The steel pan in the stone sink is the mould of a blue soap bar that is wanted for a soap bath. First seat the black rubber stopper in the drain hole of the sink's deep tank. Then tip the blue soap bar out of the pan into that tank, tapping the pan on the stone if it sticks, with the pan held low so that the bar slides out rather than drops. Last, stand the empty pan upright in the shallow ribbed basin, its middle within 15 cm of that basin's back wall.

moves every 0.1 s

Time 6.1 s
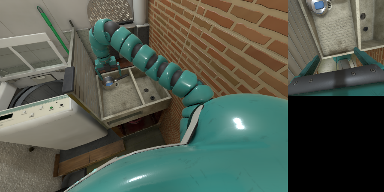C556 R444616368500600500595500533110e491559342

R499499498
R500502498
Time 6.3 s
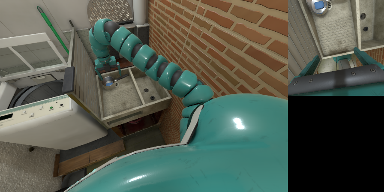C556 R444616368500600500595500533110e491559342

R500509499e500509501
R500517499e499517500
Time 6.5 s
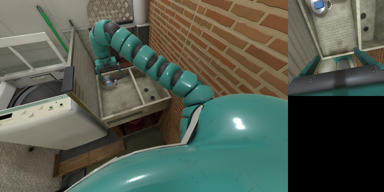C556 R444617368500600500595500533110e491558342

R499522498e499522500
R499520498e499522500
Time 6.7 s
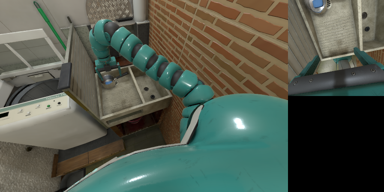C556 R444617368500600500595500533110e491557342

R499513498
hold
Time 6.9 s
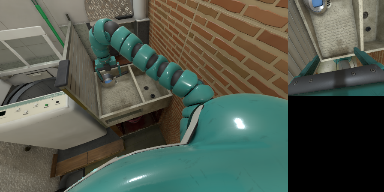C556 R444616368500600500595500533110e491558342

hold
hold
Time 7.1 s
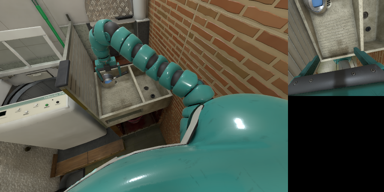C556 R444617368500600500595500533110e491558342

hold
R498503505496506505500
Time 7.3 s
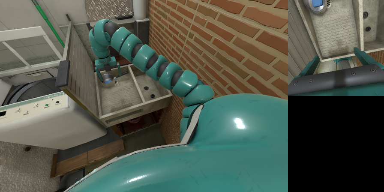C556 R444617368499600499595501532110e492559342

R497505511492512512494
R497508518487518518500
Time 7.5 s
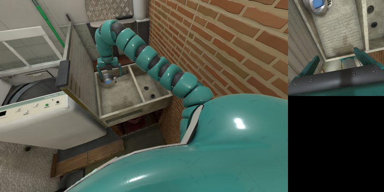C556 R444618371489599493597513521110e495561345

R497508522484522522490
R496508524481525524500
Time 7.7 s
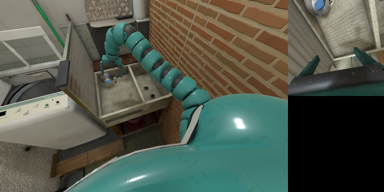C556 R443620376471594484595530503102e501568351

R498507525481525525486
R500507526481525525500
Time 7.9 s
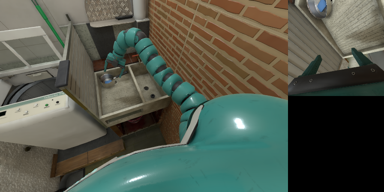C556 R443621381452585479587545481096e509578356

R501507526481525525496e549525513
R501506525481525525500e547528506
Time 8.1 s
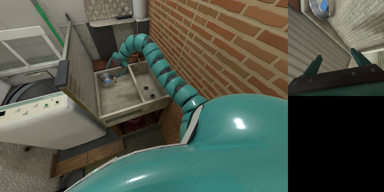C556 R442622386436573478575555463092e516584358

R506505528479528526496
R507504528480528526500
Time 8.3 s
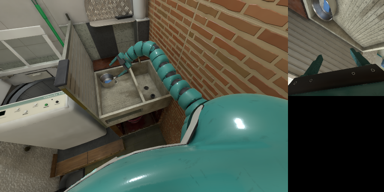C556 R444623392419556483554559440088e525592359

R506505527481527524496
R507505525481526524500
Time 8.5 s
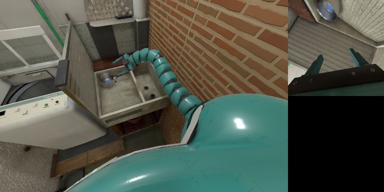C556 R445624398409540493531557424084e530603356

R507505525482525524496
R508505524482524522500
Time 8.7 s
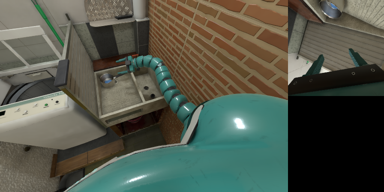C556 R447625404403524505508550414080e531614351

R509505524483523521496
R510504522484522520500
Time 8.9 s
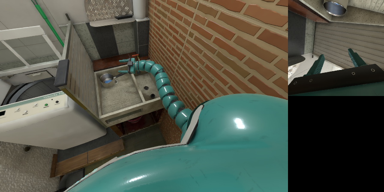C556 R449626409402511518488539409076e530623346

R510504520485521519500e476538470
R511504519485521518496e465539470
